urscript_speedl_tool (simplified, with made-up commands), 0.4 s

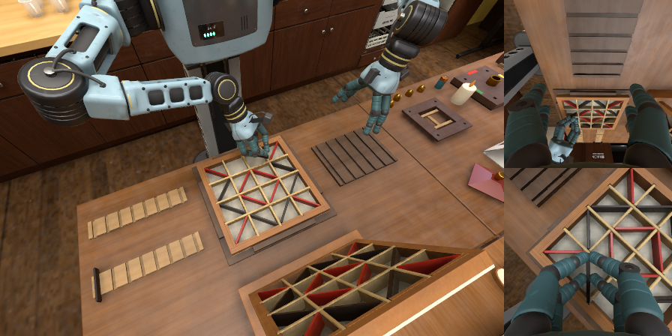R 16 554 432, 43 89 -16, -35 0 -94, 0, tips 19 -6 131, 19 8 130, -19 9 131, -19 -9 131. L 271 450 477, -27 95 -12, 42 0 -91, 112, tips 19 66 131, 19 -66 131, -19 -66 131, -19 66 131. Base. Camera 622, -1 83 56, 100 1 0

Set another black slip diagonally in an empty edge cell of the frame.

right: speedl(in_tool([-0.012, 0.001, 0.015, 0.03, -0.01, -0.01]), a=5)
right: rq_move(255)
right: set_thumb([0.000, 0.000, 0.000])
right: set_index([0.000, 0.000, 0.000])
right: set_middle([0.000, 0.000, 0.000])
right: set_ring([0.000, 0.000, 0.000])
left: speedl(in_tool([0.000, 0.000, 0.000, 0.00, 0.00, 0.00]), a=5)
left: rq_move(0)
left: set_thumb([0.000, 0.000, 0.000])
left: set_index([0.000, 0.000, 0.000])
left: set_middle([0.000, 0.000, 0.000])
left: set_ring([0.000, 0.000, 0.000])
set_base([0.000, 0.000, 0.000])
